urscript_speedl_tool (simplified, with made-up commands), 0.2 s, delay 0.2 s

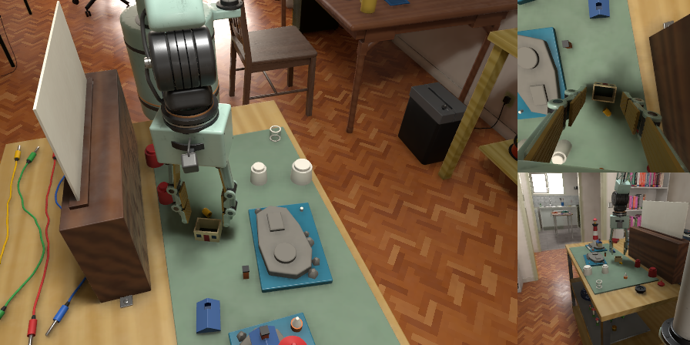R -110 612 520, 0 100 0, -99 0 11, 72. Camera 696, 0 69 72, 100 0 0

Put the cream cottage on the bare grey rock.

speedl(in_tool([-0.001, 0.000, 0.067, 0.00, 0.00, 0.00]), a=5)
rq_move(151)
